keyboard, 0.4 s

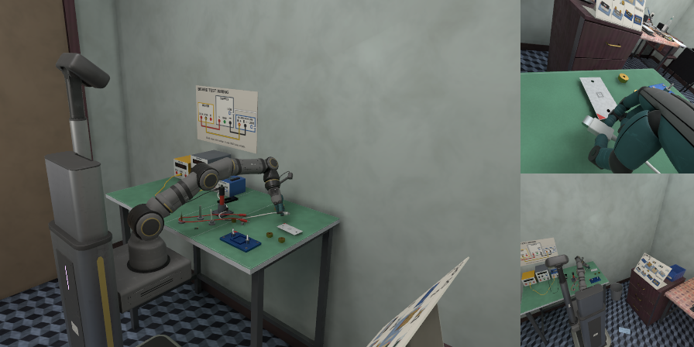R 106 619 1405, 33 94 -4, -14 0 -99, 6, tips 15 26 90, 15 51 92, 6 37 54. Base. Camera 649, 1 30 95, 100 -2 0

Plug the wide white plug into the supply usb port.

> a3 r14 w20 q12 x6
